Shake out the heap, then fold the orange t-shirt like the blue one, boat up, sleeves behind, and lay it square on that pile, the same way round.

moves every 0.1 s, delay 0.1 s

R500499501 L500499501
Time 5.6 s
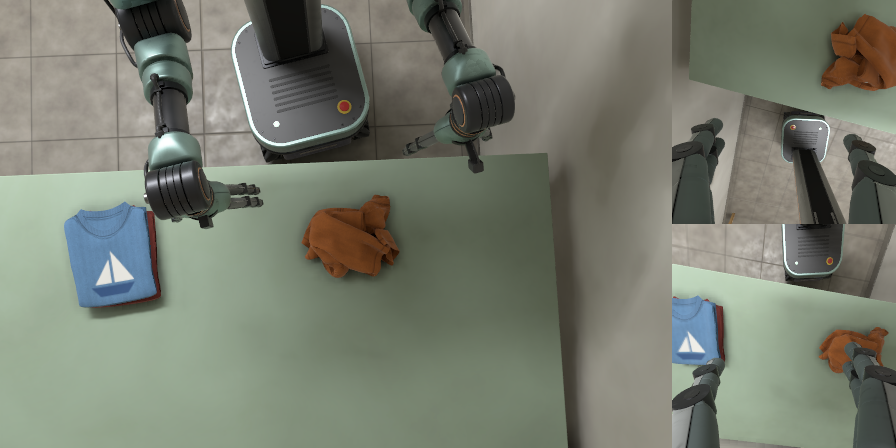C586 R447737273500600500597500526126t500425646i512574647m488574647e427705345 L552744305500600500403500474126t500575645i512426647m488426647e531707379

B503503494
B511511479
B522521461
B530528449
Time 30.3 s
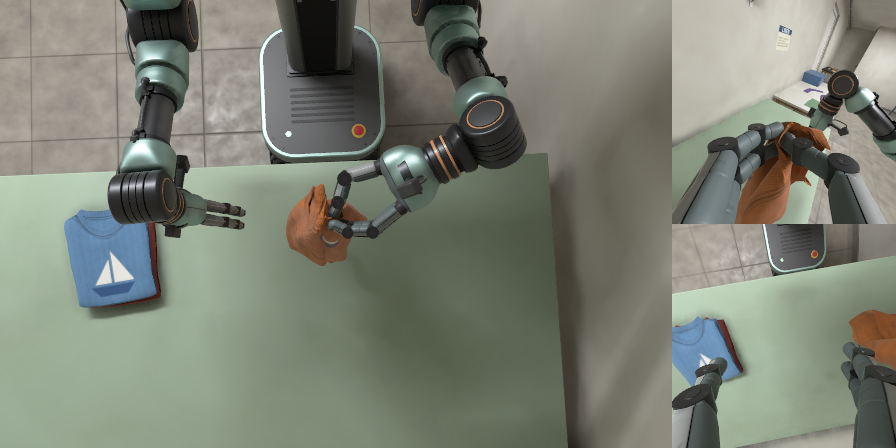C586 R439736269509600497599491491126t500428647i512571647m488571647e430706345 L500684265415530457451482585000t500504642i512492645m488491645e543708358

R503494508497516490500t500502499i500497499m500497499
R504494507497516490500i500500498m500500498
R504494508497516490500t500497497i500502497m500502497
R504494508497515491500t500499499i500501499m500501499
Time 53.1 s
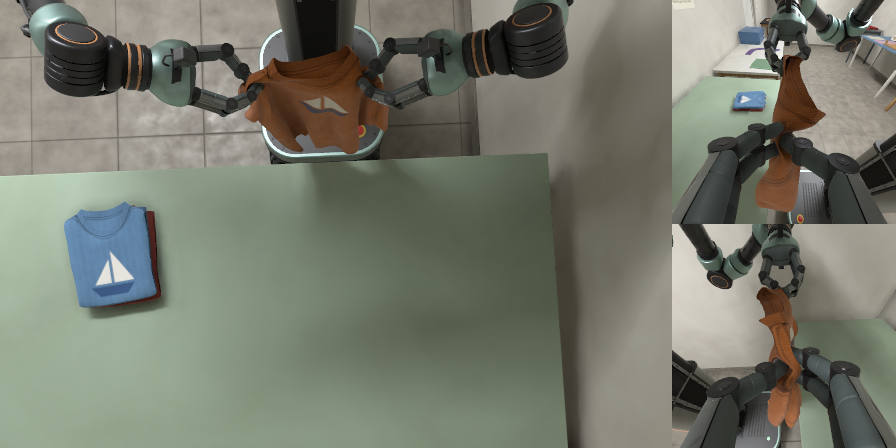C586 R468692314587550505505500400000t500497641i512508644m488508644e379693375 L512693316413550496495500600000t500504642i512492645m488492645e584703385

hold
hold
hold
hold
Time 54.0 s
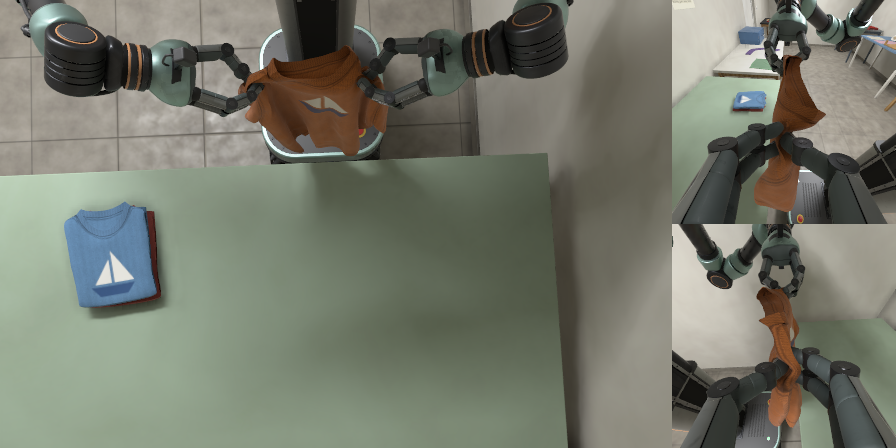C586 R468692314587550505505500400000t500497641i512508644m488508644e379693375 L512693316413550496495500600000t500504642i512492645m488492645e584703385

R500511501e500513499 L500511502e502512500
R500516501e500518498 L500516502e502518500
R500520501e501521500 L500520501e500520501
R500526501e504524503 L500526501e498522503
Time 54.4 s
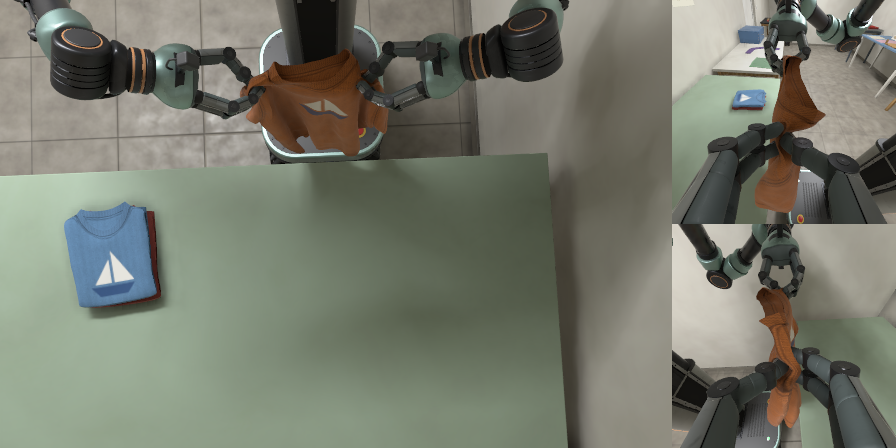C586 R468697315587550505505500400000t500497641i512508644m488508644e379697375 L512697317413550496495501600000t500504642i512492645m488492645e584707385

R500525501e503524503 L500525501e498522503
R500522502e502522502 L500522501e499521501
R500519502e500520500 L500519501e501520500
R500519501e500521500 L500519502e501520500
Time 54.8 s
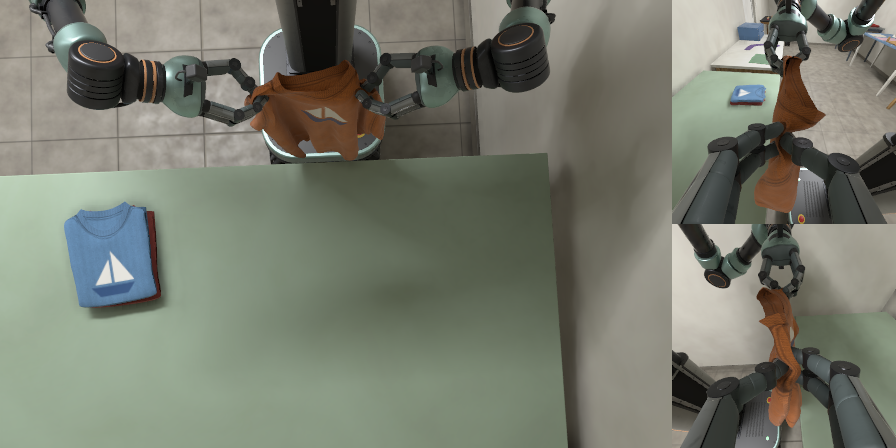C586 R468708315587550505505500400000t500497641i512508644m488508644e381707376 L512708316413550496495500600000t500504642i512492645m488492645e583716386

R500519501e499520499 L500518502e502520499
R500520501e500521500 L500520501e501521500
R500518501e499520499 L500519501e501520499
R500519501e500520500 L500520501e501520500
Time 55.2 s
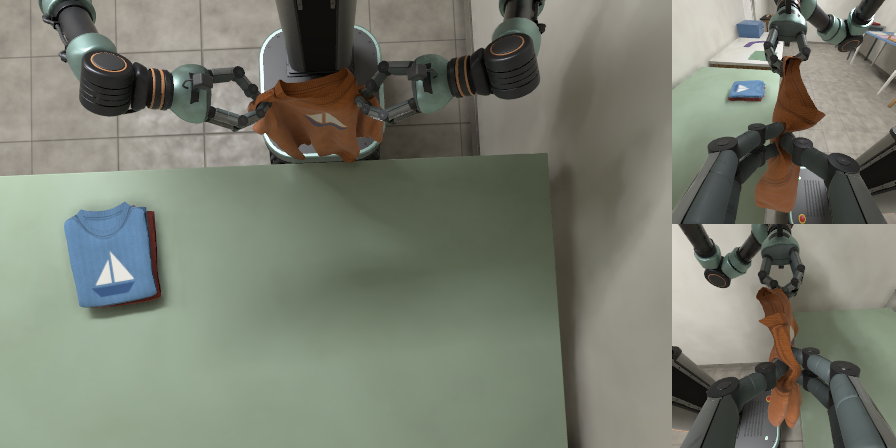C586 R468715315587550505505500400000t500497641i512508644m488508644e380716376 L512715317413550496495500600000t500504642i512492645m488492645e583725386

R500520502e500521500 L500520501e500521500
R500520502e500521500 L500519501e501521499
R500519501e499520499 L500518501e502520499
R500520501e500521500 L500520501e501520500
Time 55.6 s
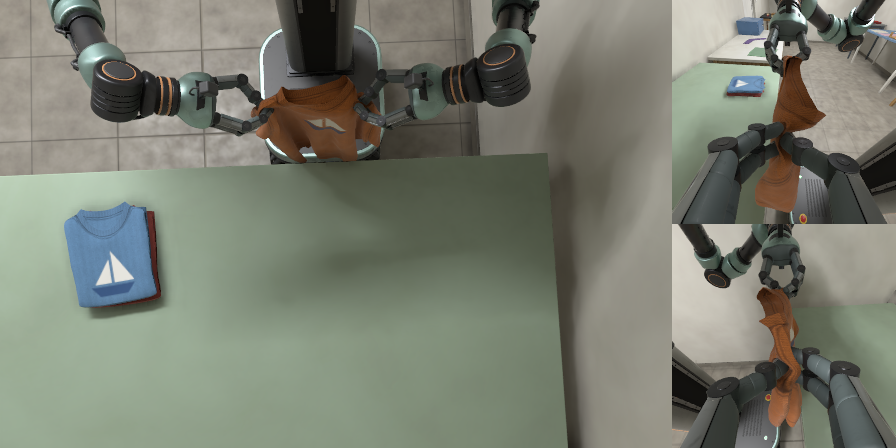C586 R468725315587550505505500400000t500497641i512508644m488508644e380725376 L512725317413550496495500600000t500504642i512492645m488492645e583734386

R500520501e501521500 L500521501e500521501
R500520501e500521500 L500521501e501521500
R500519501e499520499 L500519501e502520499
R500520501e499521499 L500519501e502521499
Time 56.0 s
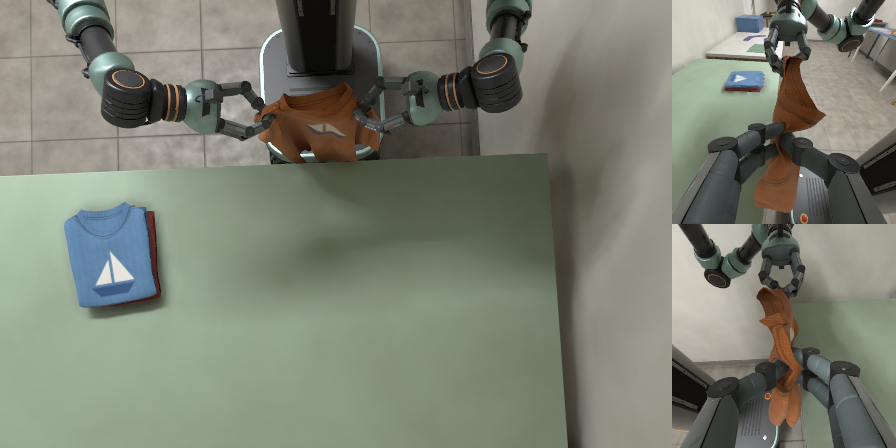C586 R468734315587550505505500400000t500497641i512508644m488508644e380733376 L512734316413550496495500600000t500504642i512492645m488492645e583743386

R500517501e498520498 L500517501e503520498
R500512501e495516496 L500513501e504518496
R500507502e496510497 L500508501e503512498
hold
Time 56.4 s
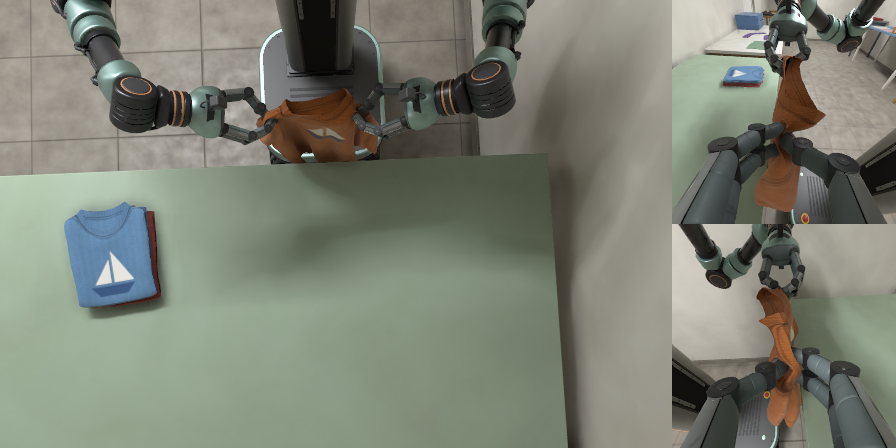C586 R468742314587550505505500400000t500497641i512508644m488508644e379742375 L512742316413550496495501600000t500504642i512492645m488492645e584752385

hold
hold
hold
hold
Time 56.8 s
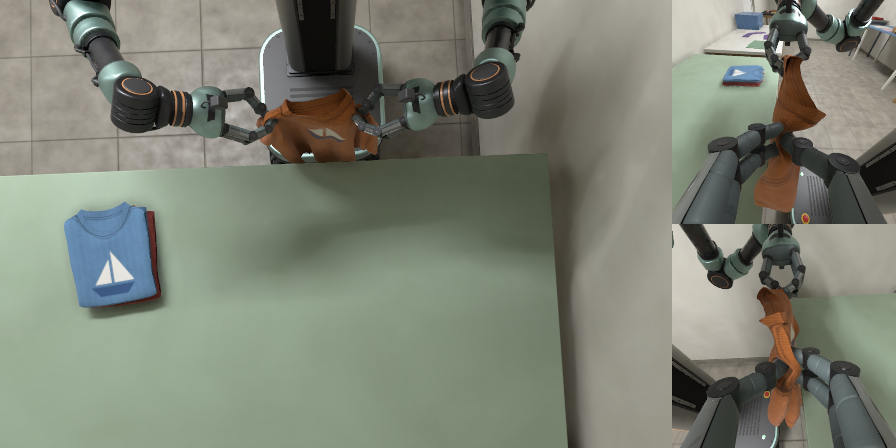C586 R468742315586550505505500400000t500497641i512508644m488508644e379742375 L512742316413550496495501600000t500504642i512492645m488492645e584752385

hold
R500500501
hold
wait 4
R500502491500500501500 L501502492500500499500
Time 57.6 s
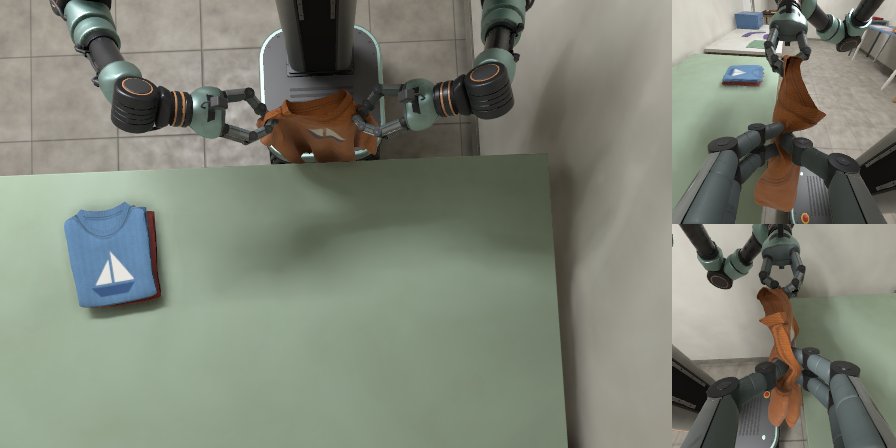C586 R468742315587550505505500400000t500497641i512508644m488508644e379742375 L512743316413550496495500600000t500504642i512492645m488492645e583753385

R501505482499500502500 L501505483
R502507477499500502500 L501507478500500498500
R501508477500500502500 L501507478
R501508478500500502500 L500507479500500498500
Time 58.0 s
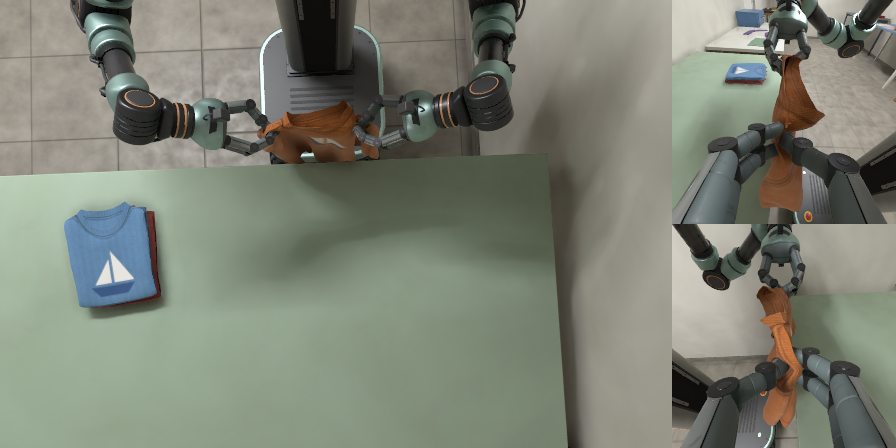C586 R469744308586551504505499400000t500497641i512508644m488508644e389750371 L513745310414551496495500600000t500504642i512492645m488492645e577756379

R501507479500500502500 L500507480500499497500
R501507479500500502500 L501508480500499497500
R501508479500500502500 L501508479500500497500
R501509478499500503500 L501508478500500498500
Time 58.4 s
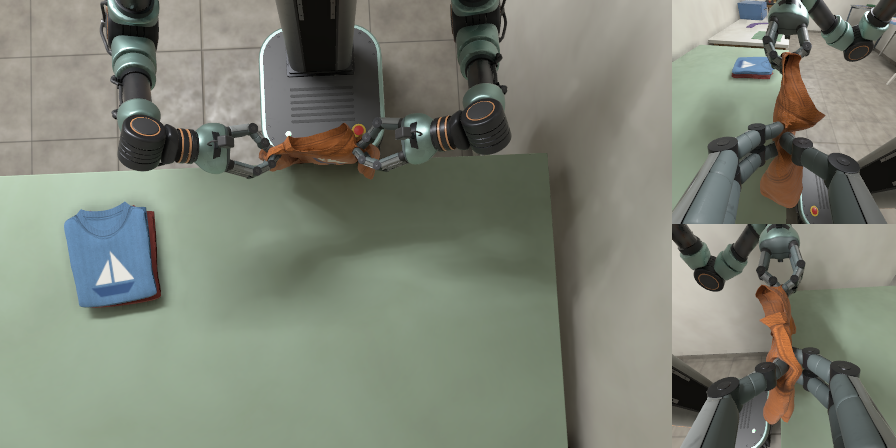C586 R469748299584554505506500400000t500497641i512508644m488508644e401755363 L513748301416554496495500600000t500504642i512492645m488492645e569758371

R501509478 L501508478500500498500
R501509478499501502500 L501509478500499498500
R501509478500501502500 L501509478500499498500
R501509478500500503500 L501510479500500497500
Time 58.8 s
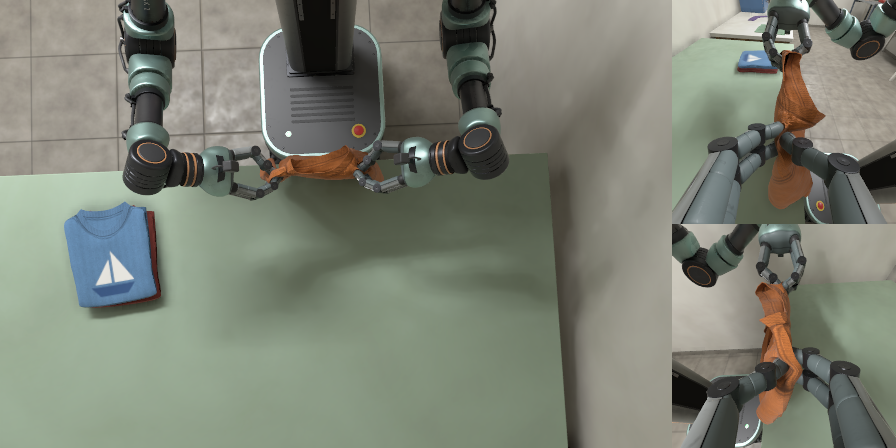C586 R470752289583556504505500400000t500497641i512508644m488508644e409756356 L513752291417556496495500600000t500504642i512492645m488492645e563758363

R501510478500500504500 L501510478500500496500
R501511477499500504500 L501511477499500496500
R501512477499500504500 L500512477499500496500
R501512477500500504500 L500512478500499496500
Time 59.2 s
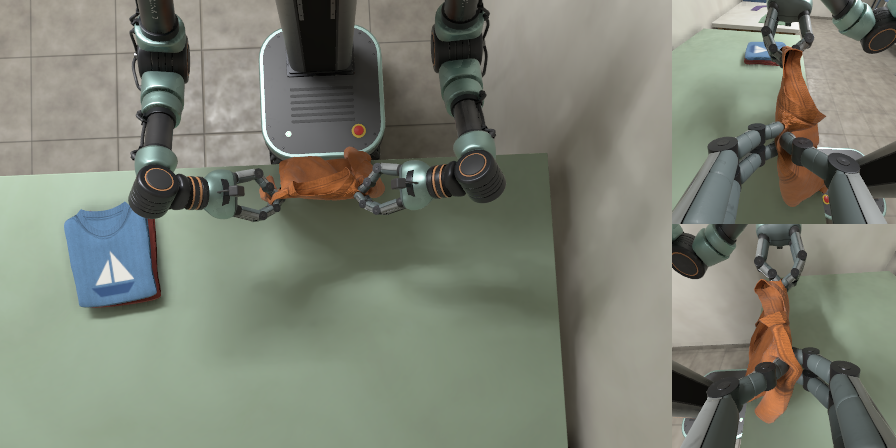C586 R471757279580560504506500400000t500497641i512508644m488508644e416756348 L514757281420560496495500600000t500504642i512492645m488492645e559757355

R501512478500501504500 L501512478500499496500
R501512477499501504500 L501513477500500496500
R501512478499500504500 L501513477500500496500
R501512478500500504500 L501512477500500496500
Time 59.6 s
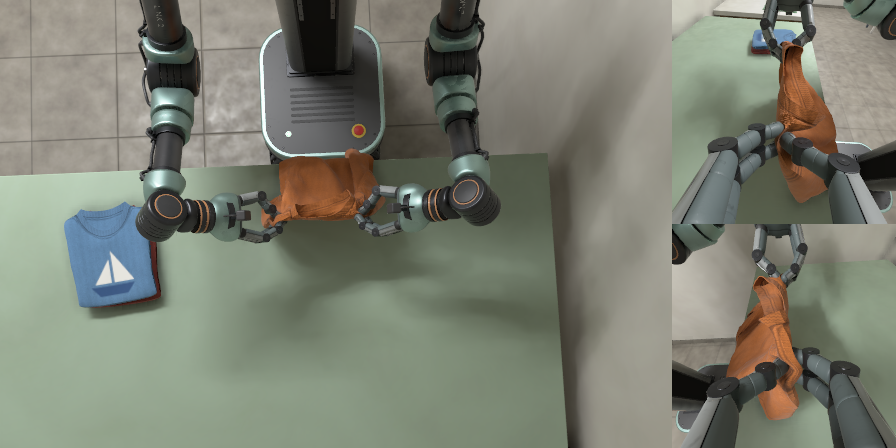C586 R471762270577564504505500400000t500497641i512508644m488508644e421754340 L514762272423564496495500600000t500504642i512492645m488492645e555755347

R501511478500500503500 L501511478499499496500
R501510478499501503500 L501510478499499497500
R501510479499501504500 L500509479500500497500
R501509479499500504500 L500509479500500496500
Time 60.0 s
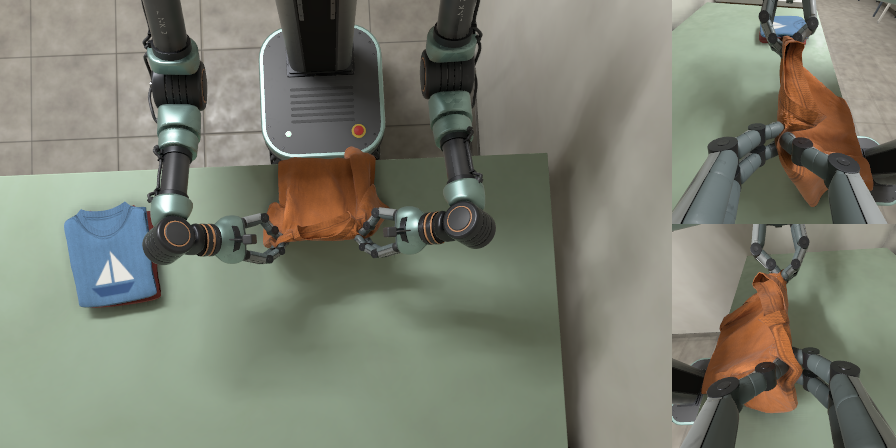C586 R472768260574567504506500400000t500497641i512508644m488508644e425751333 L515768262427568496495500600000t500504642i512492645m488492645e553751340

R501508479500500504500 L501509479500500496500
R501508479500500504500 L501508480500500496500
R501507479499500504500 L501507480499499496500
R501507480499501504500 L501507480499499496500
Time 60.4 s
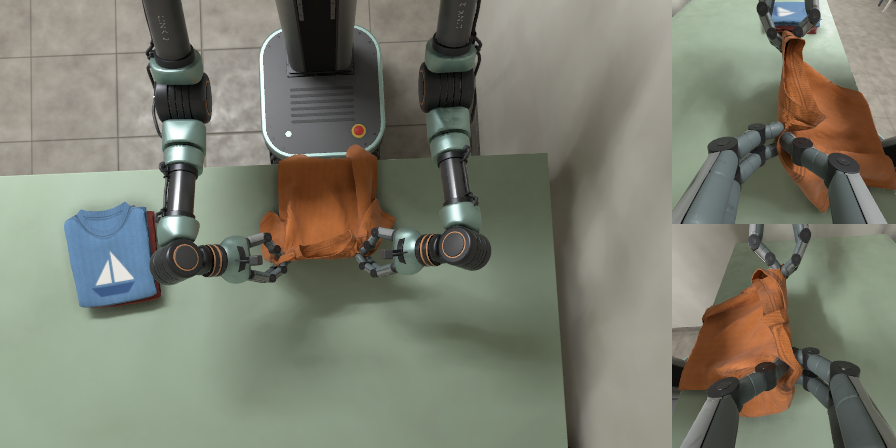C586 R472773249570572504506500400000t500497641i512508644m488508644e428746325 L515773252431572497495499600000t500504642i512492645m488492645e552746332

R501507481499501504500 L500507480500500496500
R501506481499500504500 L500506481500500496500
R501506481500500504500 L501506481500500496500
R501505481500500504500 L501505481500500496500
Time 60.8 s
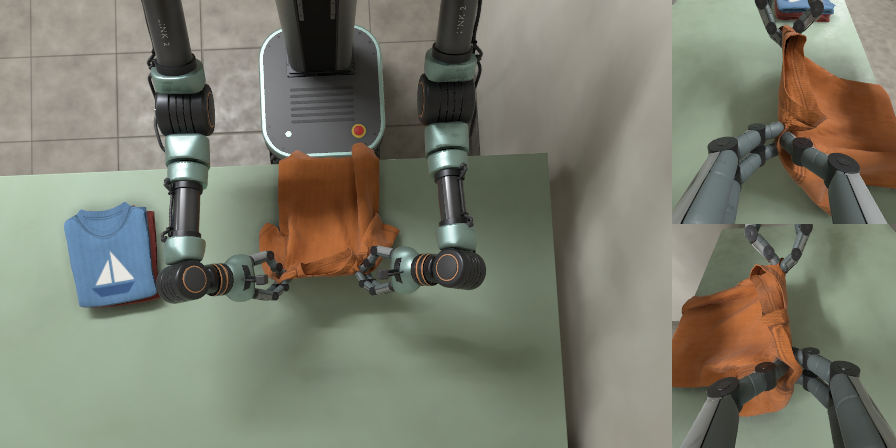C586 R473776240565576503506500400000t500497641i512508644m488508644e431740318 L516776243435576497495500600000t500504642i512492645m488492645e550740324

R501504482499500504500 L500504482499500496500
R500502489m500487494 L500502489499499497500
hold
R499499502500501501500 L500499502
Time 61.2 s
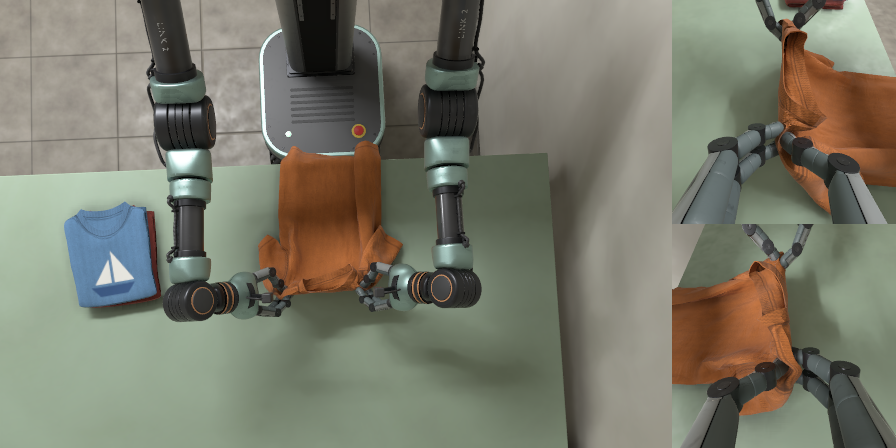C586 R473778232562578503506500400000t500497641i512508644m488508644e433733311 L516779235438579497495500600000t500504642i512492645m488492645e549733317

hold
hold
hold
hold
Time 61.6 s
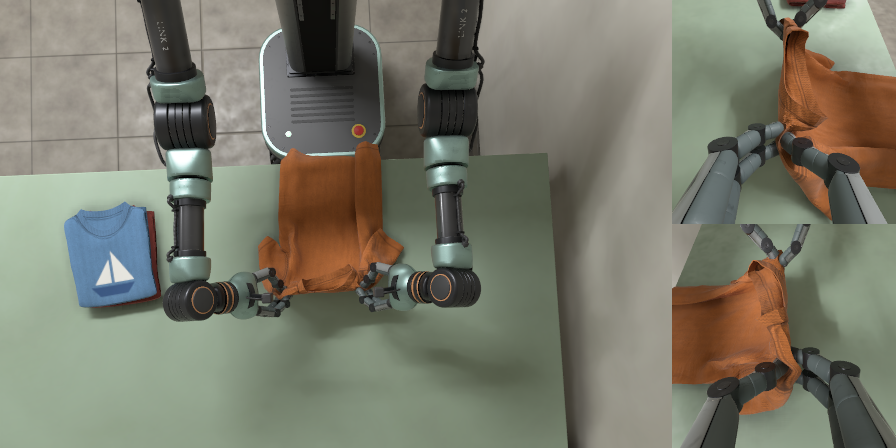C586 R473778233561579503505500400000t500497641i512508644m488508644e433734311 L516779235439579496494500600000t500504642i512492645m488492645e549734317

hold
hold
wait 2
B503500500
B512500499
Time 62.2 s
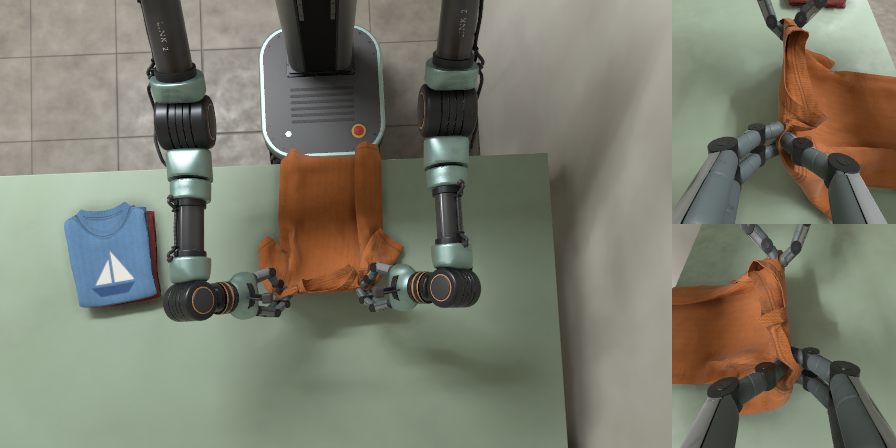C586 R473779233561579503505500400000t500497641i512508644m488508644e433734311 L516779235439579496494500600000t500504642i512492645m488492645e549734317

B525500498
L500501498501501500500 B536500497
B538500497
B531500498
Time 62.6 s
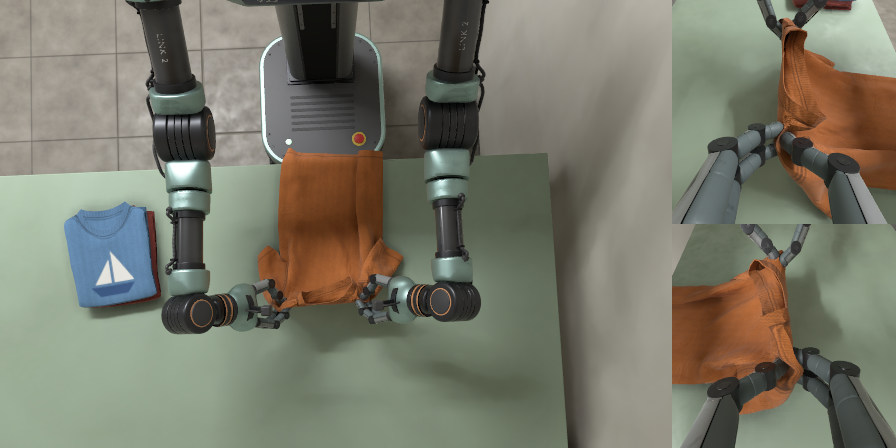C586 R473778224561579502504499400000t500497641i512508644m488508644e433733302 L516778227439579497495500600000t500504642i512492645m488492645e550733307

B518500499
hold
L500494509
hold
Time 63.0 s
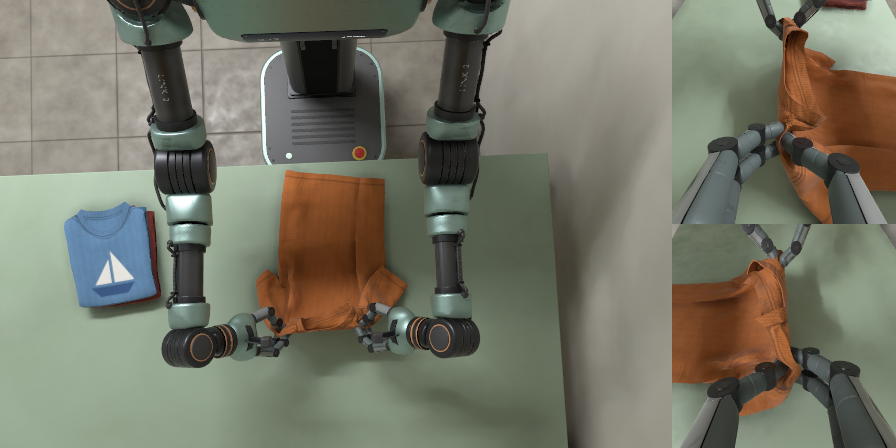C586 R472779213561579503504500400000t500497641i512508644m488508644e433734294 L516780215439579498496499600000t500504642i512492645m488492645e550734299

hold
hold
hold
hold
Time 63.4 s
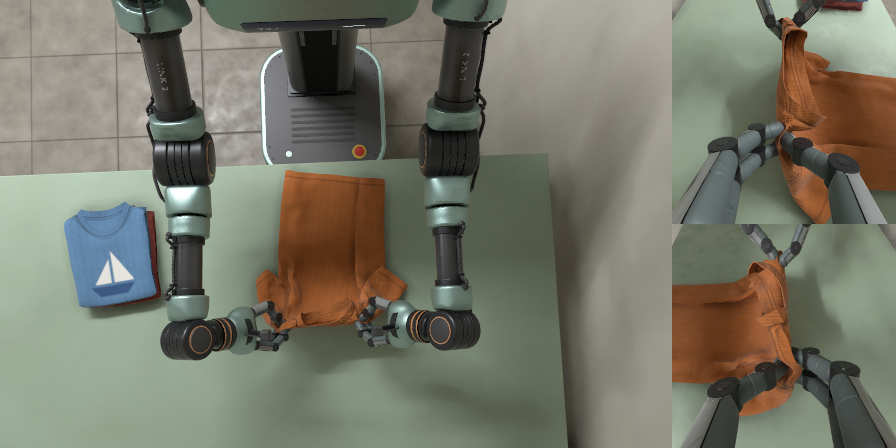C586 R472779215561579502504500400000t500497641i512508644m488508644e433733294 L516779217439579498496500600000t500504642i512492645m488492645e550733299

hold
hold
hold
hold
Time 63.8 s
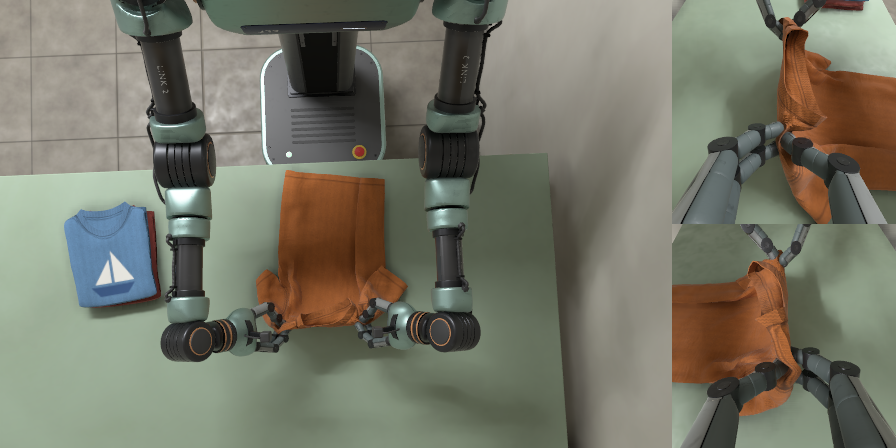C586 R472778215561579502504500400000t500497641i512508644m488508644e433734294 L516779217439579498496500600000t500504642i512492645m488492645e550733299

R500499501 L500499501
R500499503 L500498503 B502500500
R500498506 L500498506 B504500500
R500498508 L500499508 B507500500
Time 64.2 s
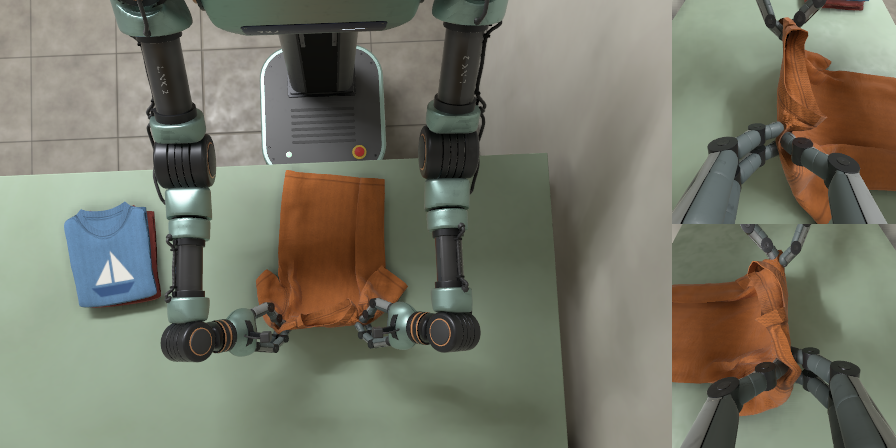C586 R472779215561579502504500400000t500497641i512508644m488508644e433734294 L516779217439579498496500600000t500504642i512492645m488492645e550733299

R500499510 L500500510 B509500501
R499500512 L499499512 B512499501
R499499514 L499499514 B513499501
R499499515 L499499515 B515500500
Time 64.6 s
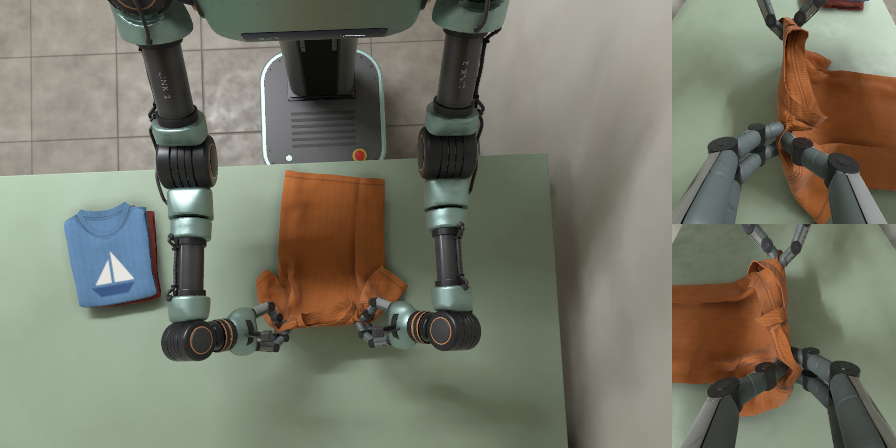C586 R473778215561579502504500400000t500497641i512508644m488508644e433738294 L516779217439579498496500600000t500504642i512492645m488492645e550737299

R499499516 L499499515 B515500501
R500499517 L500499516 B515500501
R500499516 L500499516 B515499501
R499499515 L499499515 B514499500
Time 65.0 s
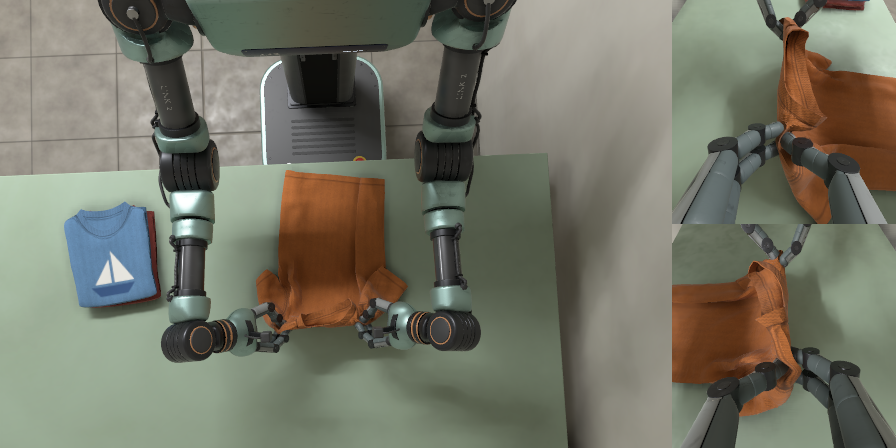C586 R473778215561579502504499400000t500497641i512508644m488508644e433743293 L516779217439579497495500600000t500504642i512492645m488492645e549742298

R499499513 L499499514 B513499501
R499499512 L499499512 B511500501
R500499510 L500499510 B509500500
R500498508 L501498508 B507500500
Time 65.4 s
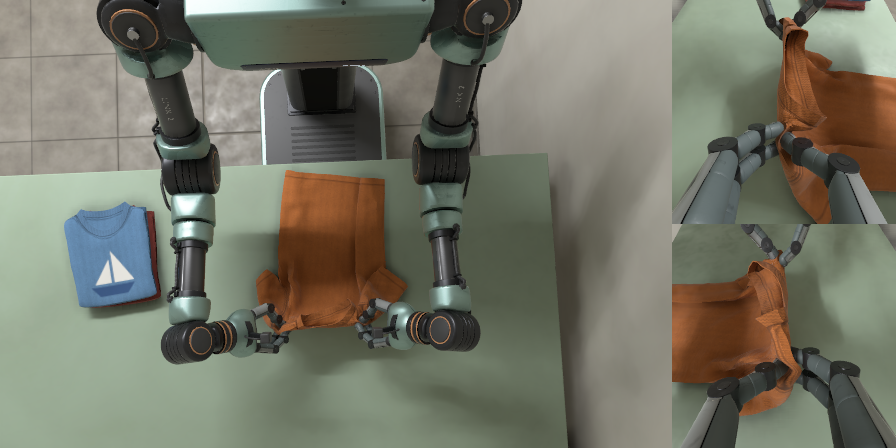C586 R472779215561579502505500400000t500497641i512508644m488508644e433746292 L516779217439579497495500600000t500504642i512492645m488492645e549746298

R500499505
L500499502 B501500500
hold
hold
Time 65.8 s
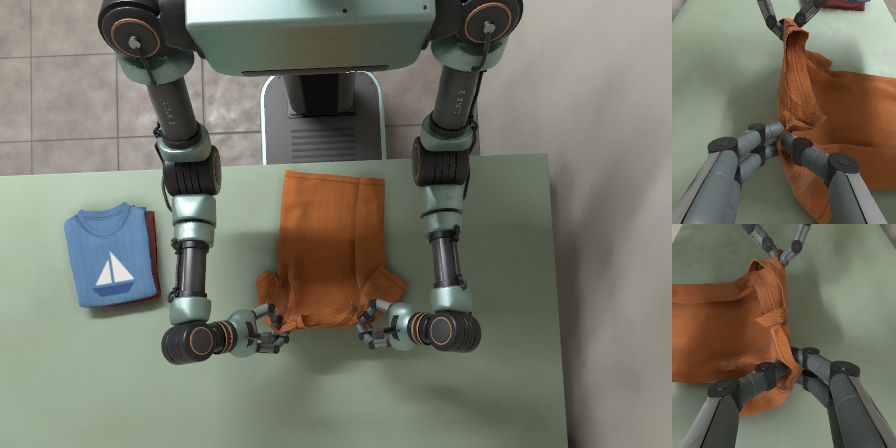C586 R473779215561579503505500400000t500497641i512508644m488508644e433747292 L516779217439579498495499600000t500504642i512492645m488492645e549747297

L500499501
hold
hold
hold
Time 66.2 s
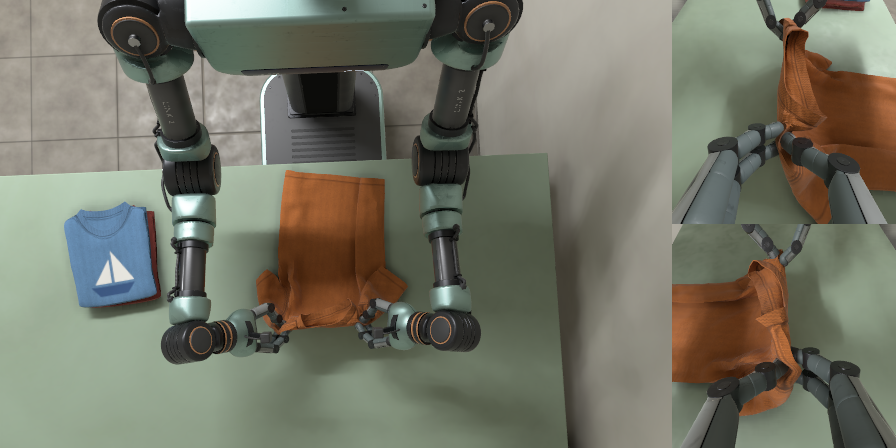C586 R472779215561579503505500400000t500497641i512508644m488508644e433747292 L516779217439579497495500600000t500504642i512492645m488492645e549747297

R501506498502500501500 L501505498502500499500
R503513495504500502500 L502512495504500498500
R504516493505500502500 L502516493504500498500
R503515493504499503500 L502515493504500498500
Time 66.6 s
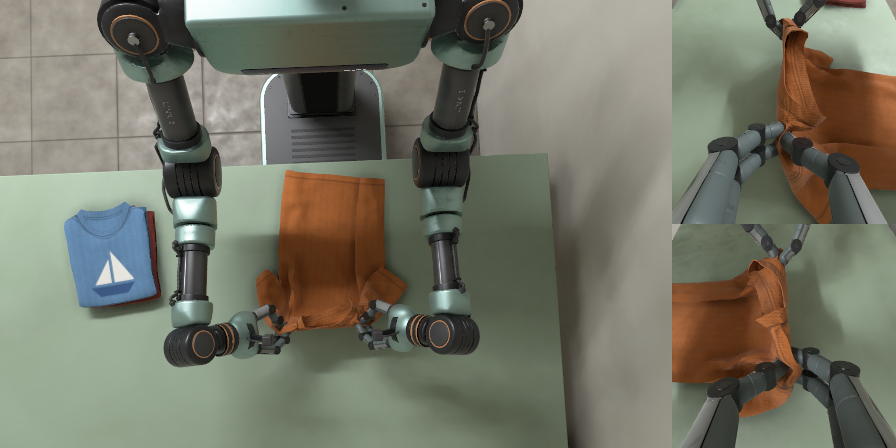C586 R473781214560580505505503400000t500497641i512508644m488508644e434746290 L516781216440580500495497600000t500504642i512492645m488492645e549746295

R502513494504499503500 L502513494504500498500
R502512495504500502500 L502511495504500498500
R501512495504500502500 L501512495504500498500
R501511495504500502500 L501511495504500498500
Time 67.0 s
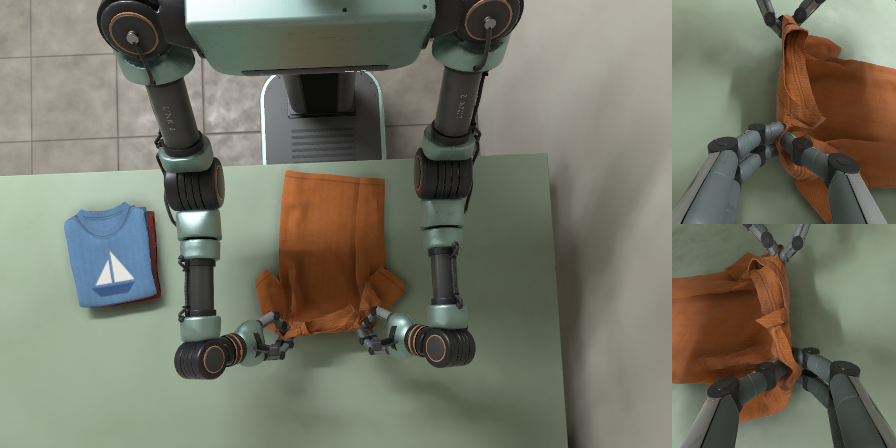C586 R474788210557581511505510401000t500497641i512508644m488508644e436742284 L517788213442581505495490599000t500504642i512492645m488492645e549742290

R501510496503500502500 L500510495503500498500
R501510496503500502500 L500510496503500498500
R500509496503500502500 L500510497503500498500
R500508497503500502500 L500509497503500498500
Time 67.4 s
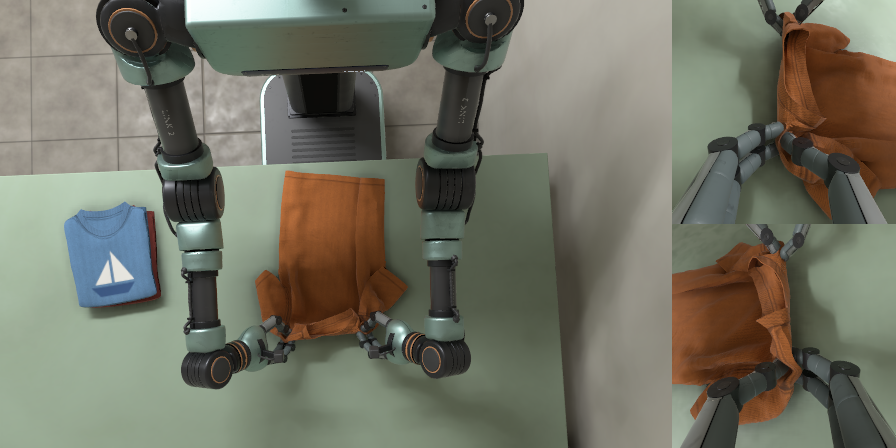C586 R475793208555582516505515401000t500497641i512508644m488508644e437736278 L517793210444582510495485599000t500504642i512492645m488492645e549736284

R500508498503500502500 L500508497503500498500
R500507498503500502500 L499506498503500498500
L499503500
R499500501500500501500 L500500501
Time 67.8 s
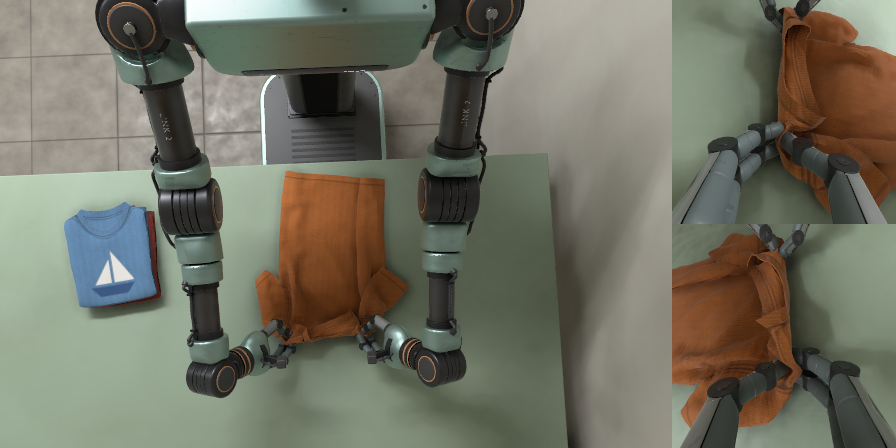C586 R475797206553583520505520402000t500497641i512508644m488508644e437729272 L517797209446583514495480598000t500504642i512492645m488492645e549729278

hold
L500498502500500500500
L500498502
hold
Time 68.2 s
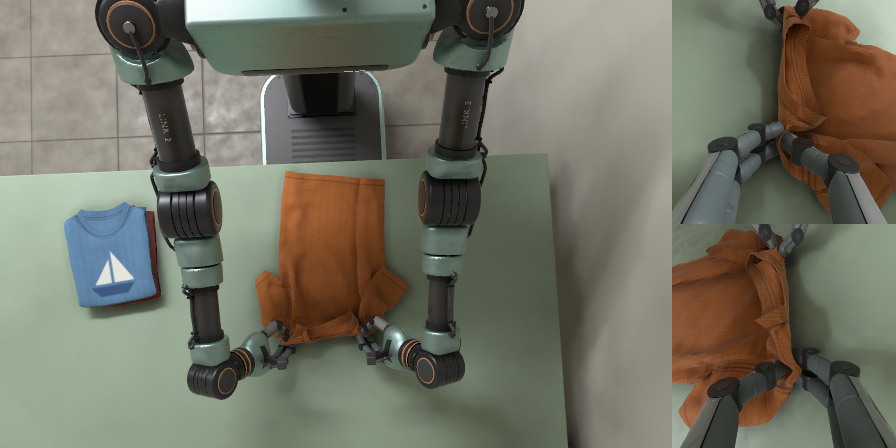C586 R474798206552583520505520402000t500497641i512508644m488508644e437728272 L517798208446583514495480598000t500504642i512492645m488492645e549728277

hold
hold
R500497503 L500498503
L500498504
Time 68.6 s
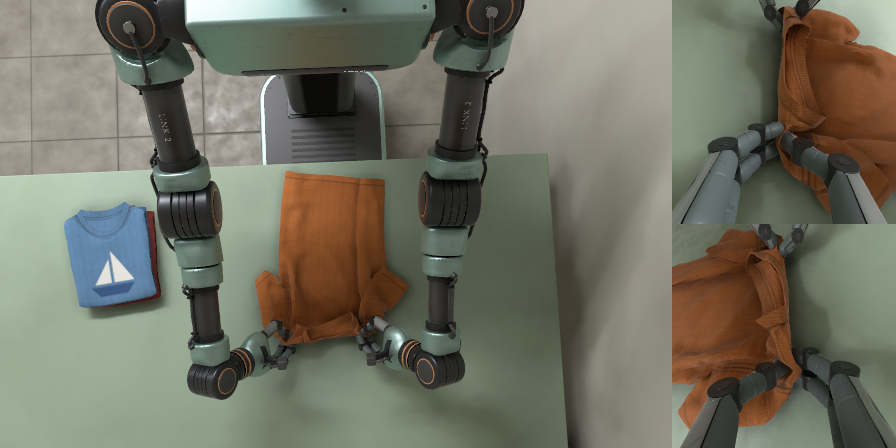C586 R474798206552583520505520402000t500497641i512508644m488508644e437728272 L517797208446583515495479598000t500504642i512492645m488492645e549728277

hold
hold
hold
R500498502499500500500t500512494i500488495m500488495 L499499502499500500500
R500498502498500500500t500510495i500489495m500490496 L499499502498500500500t500489494i500511495m500511495
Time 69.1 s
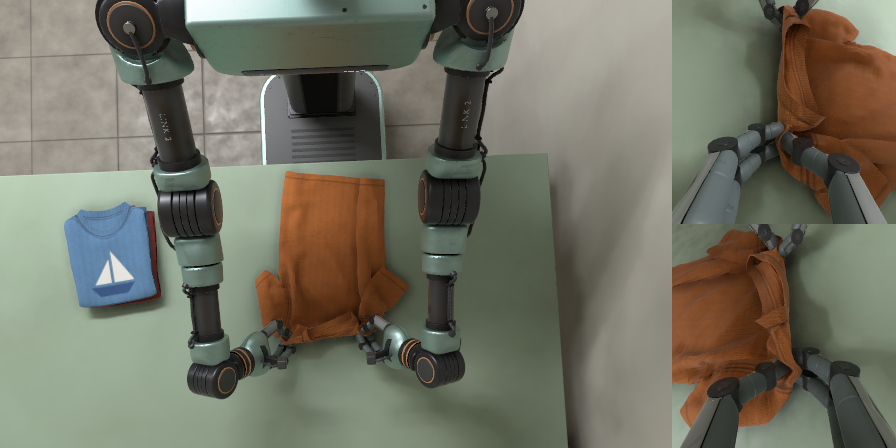C586 R474797206552583520505520402000t500497641i512508644m488508644e437729272 L517797209446583515495479598000t500504642i512492645m488492645e549729278

R500498501498500500500t500505498i500493497m500493498 L500499502498500500500t500501500i500502499m500502499
R500498500498500500500t500494502i500502500m500502501 L500498500498500500500t500511503i500494501m500494501
R500498499497500500500t500487504i500508502m500508502 L500498499497500500500t500514504i500491502m500491502
R500499500t500486504m500508502 L500498499497500500500t500513503i500492502m500492501
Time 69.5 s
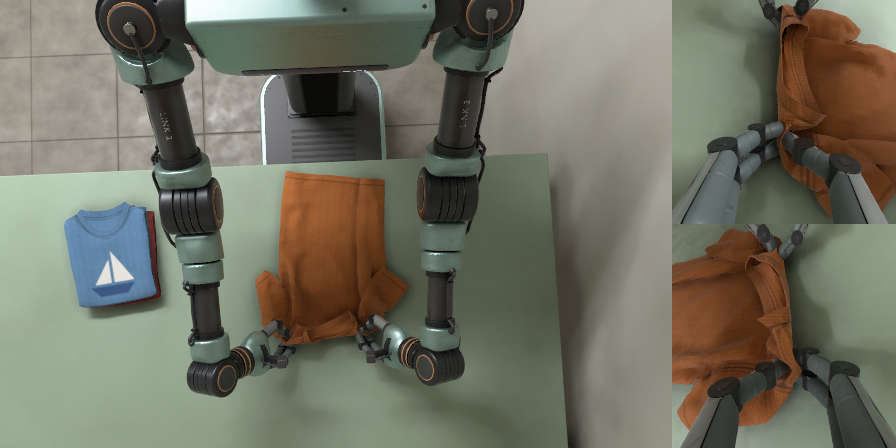C586 R474797206552584518505518402000t500496641i512508645m488508645e437731273 L517798209446583513495482598000t500507643i512491645m488490646e548731279

R500499500498500500500t500487503i500510502m500510502 L500499500498500500500t500509501i500493501m500493500
R500499499497500500500t500494501i500505500m500505500 L500499499498500500500t500504500i500496500m500496500
R500499499497500500500t500494500i500507500m500507500 L500498499497500500500t500504500i500495500m500495500
R500499498498500500500t500497500i500504500m500504500 L501498498497500500500t500503500i500496500m500496500
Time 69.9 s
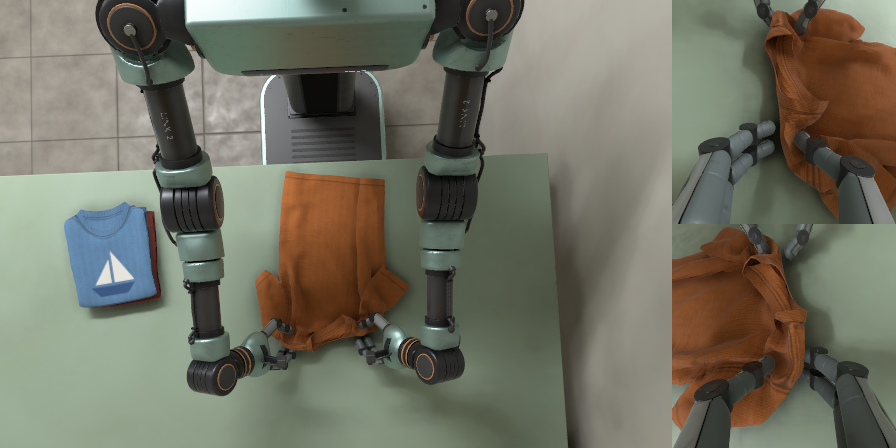C586 R474797205552584515505514401020t500481645i512518647m488518647e437732275 L517798207446584510495485599021t500520646i512482647m488482646e548732280

R500498497498500499500t500494500i500506500m500506500 L501499498498500500500t500505500i500494500m500494500
R500498497497500500500t500496500 L501498497497500500500i500496500m500496500
R500498496494500500500t500496500i500504500m500505500 L500498497495500499500t500504500i500496500m500496500
R501497495492500501500t500496500i500504500m500504500 L501497496493500498500t500504500i500497500m500497500
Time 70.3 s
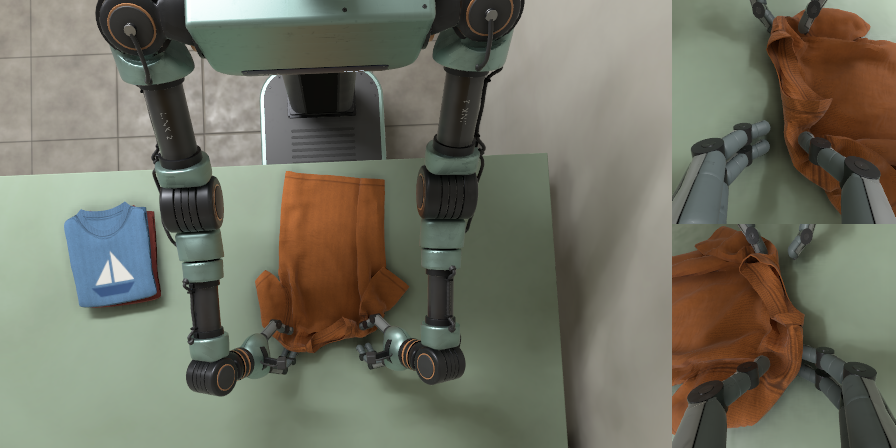C586 R474797203552584512505511401031t500475645i512524647m488523646e437732274 L517797206446584506495489599031t500525646i512476647m488476647e548732281

R501494492491500501500 L501495495492500499500i500497500m500497500
R501493490490500501500t500497500i500503500m500503500 L501493493491500499500t500503500i500497500m500497500
R500492489490500501500 L502492492492500499500
R499492489490500501500t500498500i500503500m500503500 L501491491492500498500t500502500i500497500m500497500
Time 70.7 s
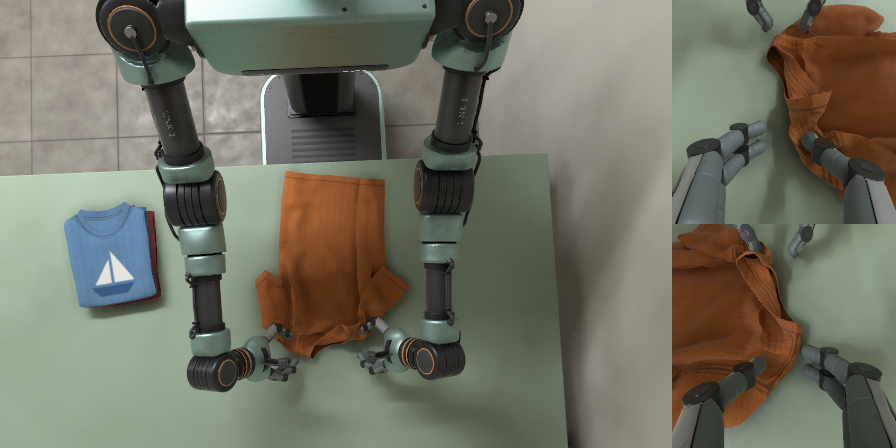C586 R475796199552586501505498400039t500471645i512527647m488527646e438735278 L518796203448586497495501600039t500529646i512473647m488473647e548736284

R498491492491500501500i500502500m500502500 L502491493492499498500i500498500m500498500
R497490494491500501500 L501490495492500498500
R495487498494501503500t500499500 L503487498494500497500
R493484500498501504500 L505484499497499495500
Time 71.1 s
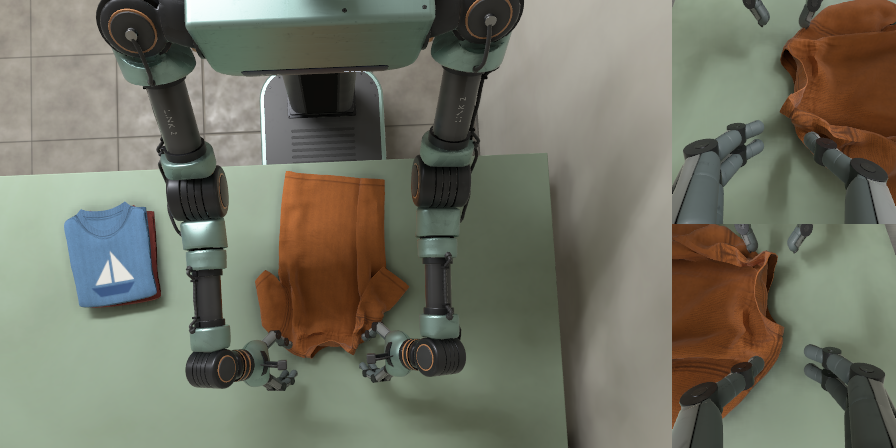C586 R474792194550586489505485401043t500470645i512530647m488530647e438738281 L519793199451586487495512599043t500531646i512470647m488470647e547738287

R491481502499501505500 L509481501499499494500
R489479502500501506500 L512478501499499494500
R487478503500501506500 L514478502499499495500
R486477503500501506500 L516478504499499495500
